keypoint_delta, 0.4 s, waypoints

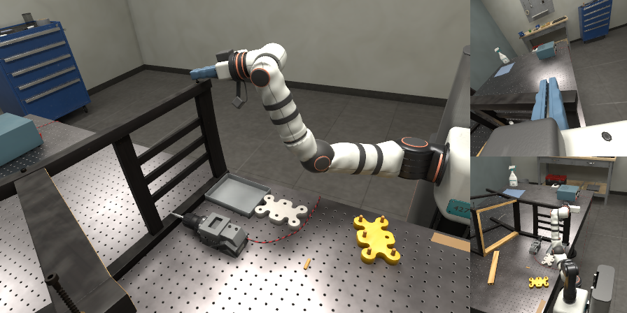R -129 274 799, -91 19 36, 37 5 93, 3. Camera 627, -5 56 82, 100 10 0

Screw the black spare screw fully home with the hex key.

R505502510495501482489501474
